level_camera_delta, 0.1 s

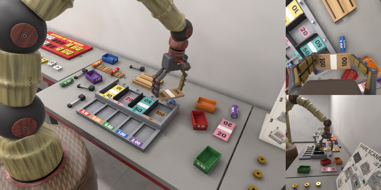R 133 546 762, -7 100 -3, 89 8 44, 119. Base. Camera 630, 2 60 80, 100 -4 0

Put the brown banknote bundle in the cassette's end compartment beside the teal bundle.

R465509454496459504494 B500500500
